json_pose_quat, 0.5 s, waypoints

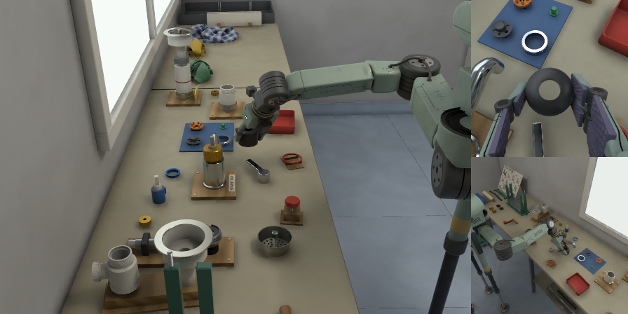R 575 -520 88, 18 -58 -80, -96 -30 -1, 57. Base. Camera 753 729 738, -10 -86 -50, -99 12 -2
{"arm": {"position": [0.575, -0.520, 0.088], "rotation": [0.188, 0.762, -0.563, 0.259], "gripper": 0.057}, "base": [0.000, 0.000, 0.000]}

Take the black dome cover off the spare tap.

{"arm": {"position": [0.569, -0.526, 0.029], "rotation": [0.197, 0.752, -0.575, 0.255], "gripper": 0.047}}
